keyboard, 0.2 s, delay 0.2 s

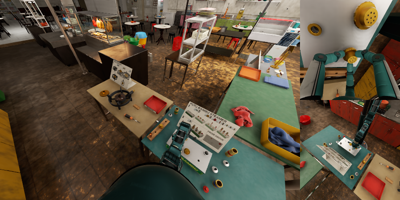R 229 852 332, -25 95 -18, -76 -31 -57, 32, tips 0 -24 152, 21 12 152, -21 12 152. Base. Camera 971, 0 72 69, 100 0 0

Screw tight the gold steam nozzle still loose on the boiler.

> s4 e25 x18 thumb 0 1 0 index -2 -2 -1 middle 2 -1 0
